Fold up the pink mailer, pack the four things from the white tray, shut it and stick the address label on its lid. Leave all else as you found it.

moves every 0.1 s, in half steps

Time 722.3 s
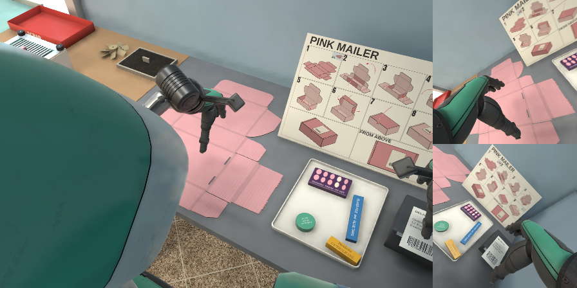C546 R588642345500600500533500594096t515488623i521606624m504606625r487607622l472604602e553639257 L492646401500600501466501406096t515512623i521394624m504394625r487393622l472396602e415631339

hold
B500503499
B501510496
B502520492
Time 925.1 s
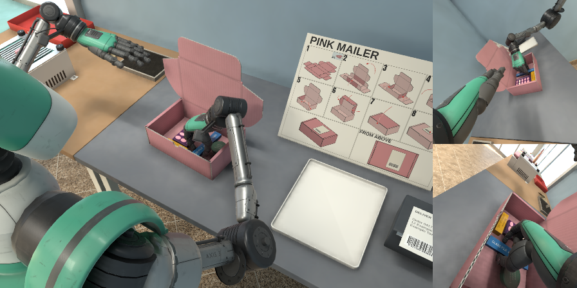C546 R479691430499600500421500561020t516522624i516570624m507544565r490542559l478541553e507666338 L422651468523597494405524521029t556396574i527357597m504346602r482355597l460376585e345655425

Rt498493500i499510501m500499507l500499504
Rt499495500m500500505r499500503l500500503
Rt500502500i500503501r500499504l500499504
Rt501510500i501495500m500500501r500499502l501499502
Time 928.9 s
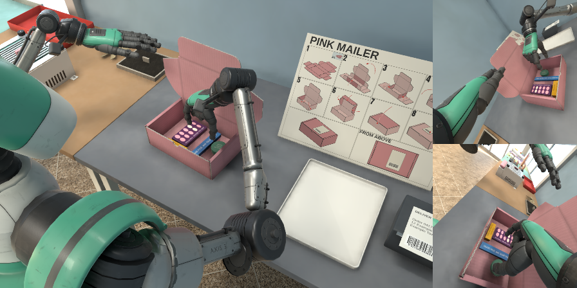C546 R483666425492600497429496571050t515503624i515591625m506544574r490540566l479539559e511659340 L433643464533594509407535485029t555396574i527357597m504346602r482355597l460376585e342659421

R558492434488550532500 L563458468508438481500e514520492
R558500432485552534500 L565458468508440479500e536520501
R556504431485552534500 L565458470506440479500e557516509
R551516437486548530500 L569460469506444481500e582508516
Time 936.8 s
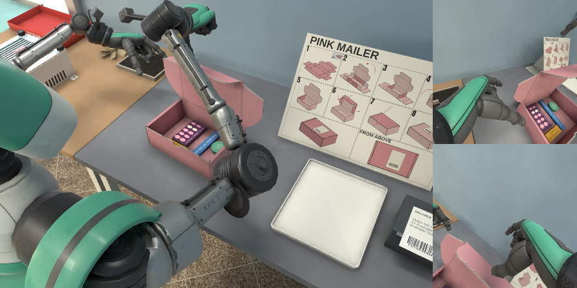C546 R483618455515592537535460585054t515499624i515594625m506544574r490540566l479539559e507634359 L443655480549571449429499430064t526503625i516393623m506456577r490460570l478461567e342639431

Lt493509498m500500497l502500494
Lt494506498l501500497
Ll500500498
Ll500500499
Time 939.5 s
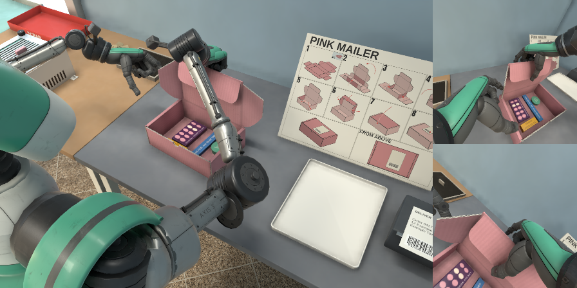C546 R487651460504599513537487592056t515498624i515594625m506544567r490540567l479539560e504643359 L447654457550571450429500430057t515501624i514402625m506456574r490460566l479461559e332638427

Rt500505501m500501518 L518500473
Rm500499517 L518500479500500500500i502508501
Rt499505501m499500518 L517502485i502507501
Rm499500518r500500499 L514502492
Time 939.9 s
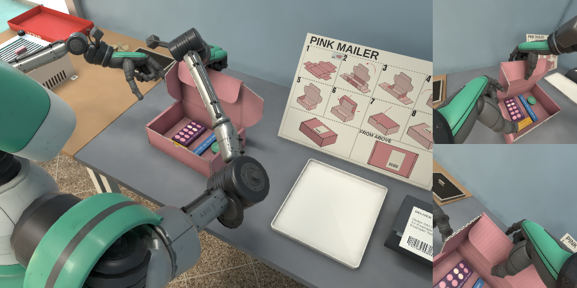C546 R487651460504599513537487592055t515499625i515594625m507544568r490540567l479539560e504643359 L450654453550571450429500429053t515501624i515409626m506456574r490460566l479461559e332637427

Rm499501519 L511502498
R504526503m499501519 L504502503i502501500
R500508500500500498500m499502519 L493502513i501500500
R497484495503500496500m499503519 L485502526i501499500
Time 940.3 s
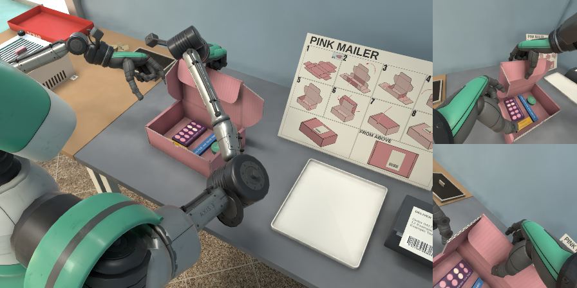C546 R487649459505599513537487592055t515500625i515594625m506544574r490540566l479539560e504643360 L449654454550571450429500429052t515501624i516411626m506456574r490460566l479461559e332637427

R492454488511500494500 L480502541i501497500
R485424483522500492500m500504512 L480502551i500496499
R481396480531500490500m500501503e518476491 L485502556
R488390475533500490500t500502500m501497490 L492494551504500501500i499498499
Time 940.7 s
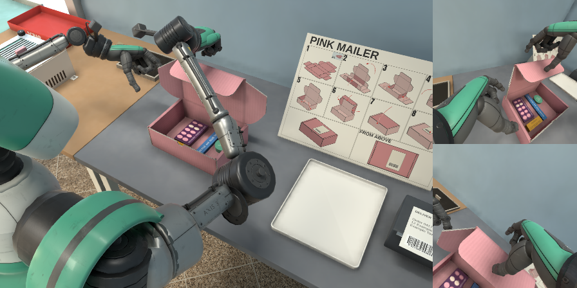C546 R484632457511595528536470588053t514503625i515594625m505548588r490540566l479539560e507640359 L446655464550570449429499430054t515501624i516407625m506456574r490460566l479461559e333638427

R527430454522500504500t500498499m501496487 L510458531519498506500i499499500
R570482432508500522500t501497499m501497488 L531418506538498512500
R597508419500500531500t500496500 L545396490550498516500
R600510416500498533500 L548396485550498516500
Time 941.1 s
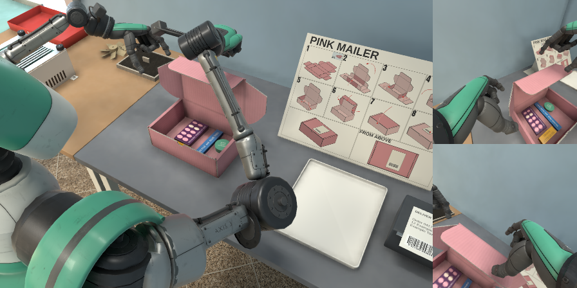C546 R498627443497594535541469586054t515500624i515594625m507544575r490540566l479539560e515643347 L452639467543585471429513431055t515501624i515406625m506456574r490460566l479461559e339633431

R596510417499498535500t500499500 L555408480548498513500
R593512418497498534500 L568426473546498513500
R593516418497500534500e530522408 L585458460538498512500e577468523
R593526422499500536500 L595486451533498510500
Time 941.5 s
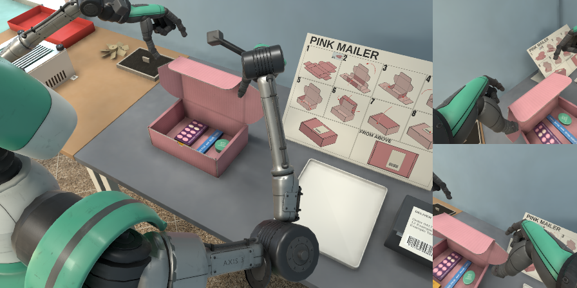C546 R514629428477591534545479587054t515500624i515594625m507544575r490540566l479539560e523650328 L464626463537593497428526435055t515501624i515406625m506456574r490460566l479461559e353626437

R580554436500498543500 L598502446529498508500
R562586455501498549500 L600504446527500507500
R542610474498498551500 L598506448525500507500
R527612487499498547500 L593512453523498509500e593482492
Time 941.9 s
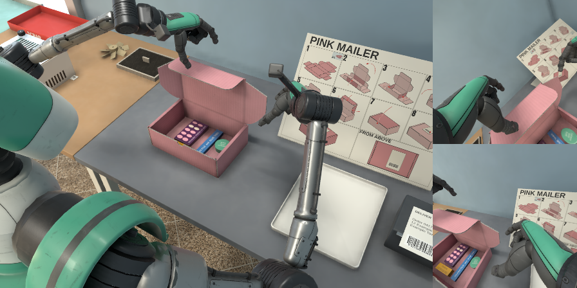C546 R527648417444576534549497587054t515499624i515594625m507544575r490540566l479539560e521659313 L487627451530594518427535442055t515501624i515406625m506456574r490460566l479461559e373623438

R513574496500500531500 L564550476505500515500e567494491
R502528498 L532588504489500524500
R498502502 L510596520481500523500
L508580522484500517500
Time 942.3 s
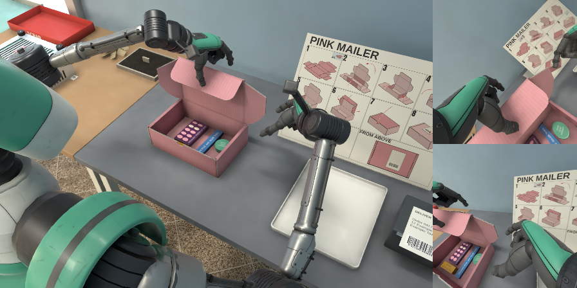C546 R528654417438570534549501587054t515499624i515594625m507544575r490540566l479539560e518664311 L494643451516598512423520440055t516501624i515406625m506456574r490460566l479461559e384624436

L509568518490500510500
L510562512495500507500
L506550509497500504500t499498501
L503540507
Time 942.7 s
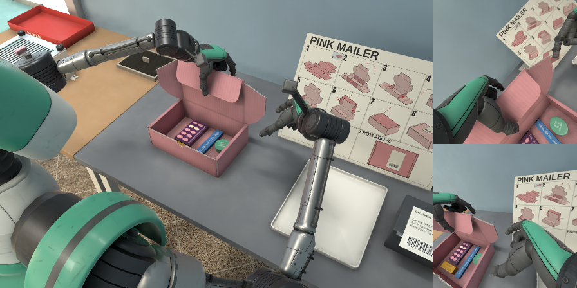C546 R528654417438570534549501587054t515499624i515594625m507544575r490540566l479539560e518664311 L495652453511599508422514439057t515503624i515406625m506456567r490460566l479461559e387627435

L501534504m501500504
Lt499496501
Lm501501509
Lt499495500m500501511
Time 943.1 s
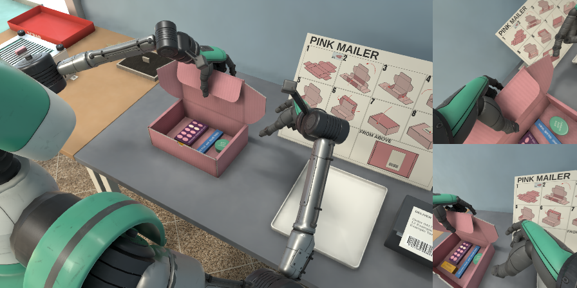C546 R527654417438570534549501587054t515499624i515594625m507544575r490540566l479539560e518664311 L495653453511599508422514439057t516502625i515406625m507455564r490460566l479461559e387628435

Lt498495500m500502513
Lm499501514
R504502503 Lm499501515
R507502505 Lm499501516
Lm500501517
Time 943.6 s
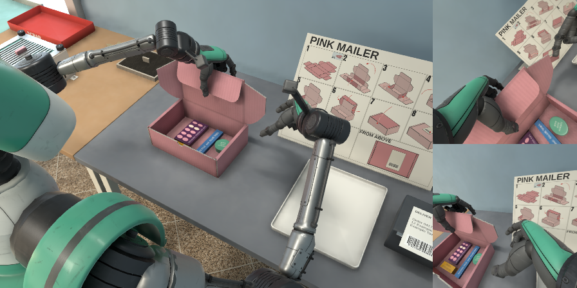C546 R528654417438570534549501587054t515499624i515594625m507544575r490540566l479539560e518664311 L495653453511599508422514439057t515502624i515406625m506455565r490460566l479461559e387628435

Lt499495500m500500518
Lt499494500m500500519
Lm500499519
R498502510498498500500 Lm500498518
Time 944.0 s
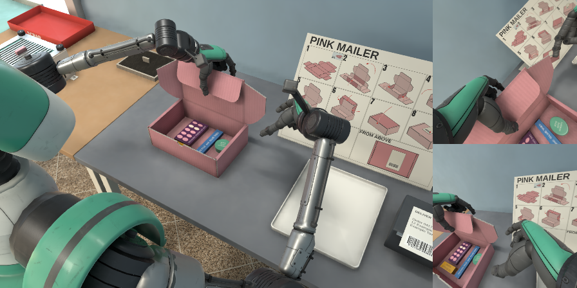C546 R528654417438570534549501587054t515499624i515594625m507544575r490540566l479539560e518663312 L495652453511599508422514439055t515501624i515406625m506455568r490460566l479461559e387628435

R486502528498496500500 L502534502
R474502542500494500500 Lm499498518
R464502540500492500500 L504536503500500502500m499497518
R462502525
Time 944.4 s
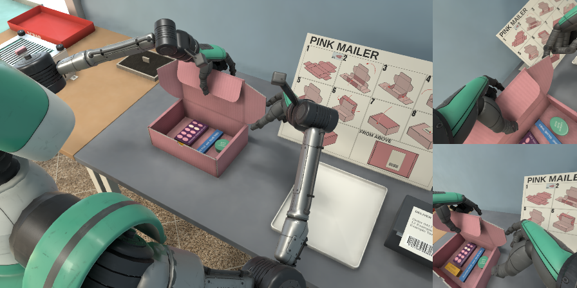C546 R521653423437571531544501590054t515499624i515594625m507544575r490540566l479539560e518663317 L495652453511599508422514439055t515500624i515406625m506454569r490460566l479461559e387628435

R469502500500498500500 Lt499496501m499497518
R476504479 Lm499497518
R477502471 Lt499497501
R472504474
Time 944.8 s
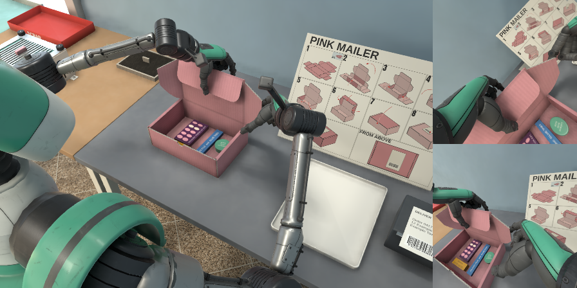C546 R515653419437571531545500589057t515499624i515598625m507544575r490540566l479539560e517665313 L495652453511599508422514440055t515500625i515406625m506454569r490459566l479461559e387628435

R465502481500498502500i500496501 L502538502
R462502488i500494501 Lr499500500
R464504497i501493501 Lt499498500
R467504504i501492501 Lr499501500
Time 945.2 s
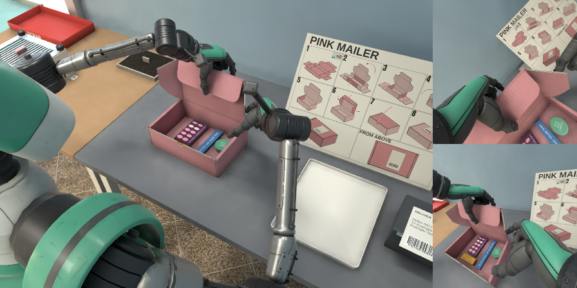C546 R508653416437571531544500590056t515499624i514598624m507544575r490540566l479539560e515667310 L495652453511599508422514440055t515500625i515406625m506453569r490460566l479461559e387628435

R470504508i502492502
R475504512i502492502
R483504513 Lr501500500
R489502512 Lt500498500
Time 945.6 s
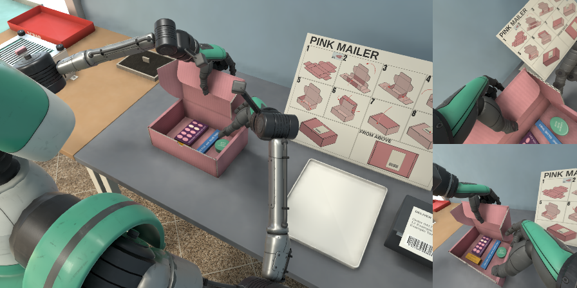C546 R502654417436571531544500590053t515499624i515591626m507544575r490540566l479539560e514668310 L495652453511599508422514440055t515500625i515406625m506453569r490460566l479461559e387628435

hold
R505502505i501499500 L502532500500498502500
R519504498i501500500 L496510497500492500500e493496503
R534504494i501501500 L492482490503490496500m500498517
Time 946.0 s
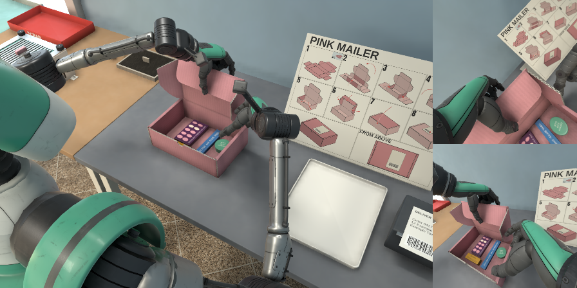C546 R504654417436571531544501590052t515499624i515589626m507544575r490540566l479539560e515668310 L494650453511599509424514437057t515501624i515406625m506453575r490459566l479461559e387627435

R548504495i501503499 L486450479510492490500m500498515
R557500499i501504499 L483420472516496483500m500500511
R558500503 L481394470521500476500m500502503
R550498506i499502500 L483400474521500476500t500499500m501505490e472474507
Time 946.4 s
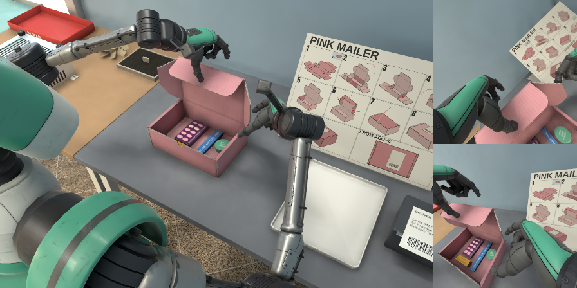C546 R514654417436570531544501590054t515499624i516593625m507544575r490540566l479539560e516666310 L492636448521596518427528437055t515499624i515406625m506452589r490460566l479461559e383623436

R529500506 L491440486513500484500t500501500m500504487e481482504
Ri499501500 Lt500502500m500503488
L500502500m500501495
L500502500
